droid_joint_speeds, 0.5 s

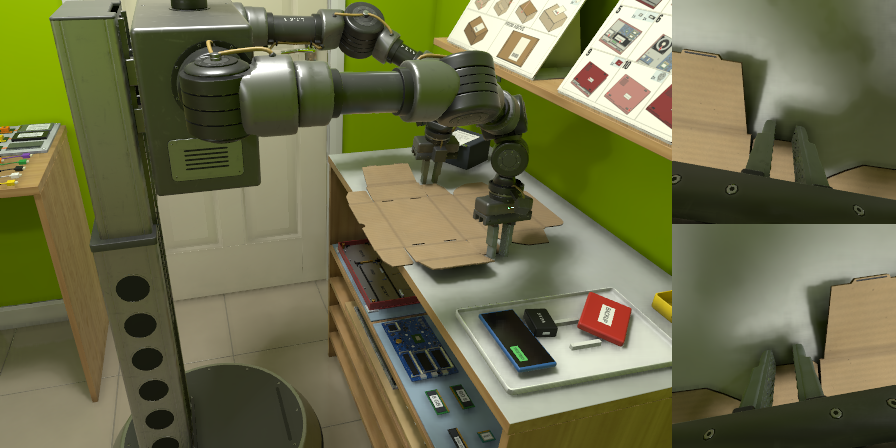R joints 92 5 -126 58 -67 17 52, 625 -185 14, -3 -12 -99, -100 -5 4, 20. L joints 91 4 -127 55 -67 18 47, 635 188 15, -2 13 -99, 99 -11 -3, 20. Torso joints 717. Base. Camera 14 -1040 633, 25 84 -49, 96 -27 1

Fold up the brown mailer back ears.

[-0.01, 0.00, -0.01, 0.01, 0.02, -0.02, 0.01, 0.81, -0.02, -0.01, 0.01, -0.02, 0.00, -0.01, -0.01, 0.82, 0.008, 0.000, 0.000, 0.000]
